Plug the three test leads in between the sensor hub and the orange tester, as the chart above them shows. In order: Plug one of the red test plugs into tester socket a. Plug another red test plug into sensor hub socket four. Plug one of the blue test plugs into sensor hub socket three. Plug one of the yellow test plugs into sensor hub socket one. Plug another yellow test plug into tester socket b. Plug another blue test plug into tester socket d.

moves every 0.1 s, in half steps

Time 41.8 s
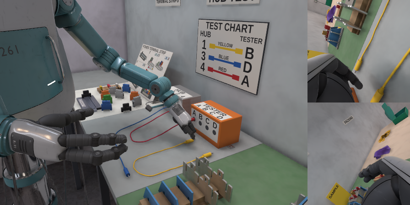C523 R478551337577510563562510422096t515488623i521606624m504606625e357567332 L535620448540589520455500589019t515477624i515429626m506457574e449554496

L498530501t500496500i500507499
L500530500t500495500i501507500
L500524500t500495500
L500516500t500495500i501505500
L500508500t500495500i501506500
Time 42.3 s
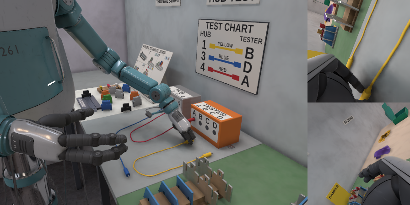C523 R478551337577510563562510422096t515488623i521606624m504606625e357567332 L535627448540589520455500589006t515470625i516440626m506457574e450555494

Lt499495500i500506500
Lt500495500i501506500
Lt500497499i500505498
L499500502t501491497i502510496m500500498
L499494502t502485495i503516494m500500497
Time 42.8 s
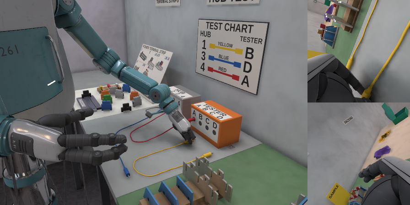C523 R478551337577510563562510422096t515488623i521606624m504606625e357567332 L535627448540589520455500589002t515467625i516443626m506457574e450555494

L501482502i503514495m500500497
L501474502t501491497i501509497m500500497
L500470500t501493498i500507498m500500497
L500472500m500500497
L500482500t501492498m500500497
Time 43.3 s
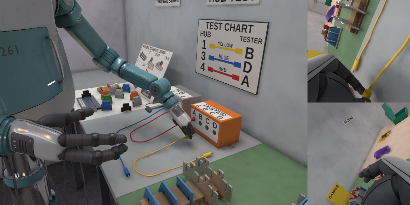C523 R478551337577510563562510422096t515488623i521606624m504606625e357567332 L535621448540589520455500589002t515467624i516443626m506457569e449553497

Li501507497m500500497
hold
Lm500499497
L500496500
L497482505
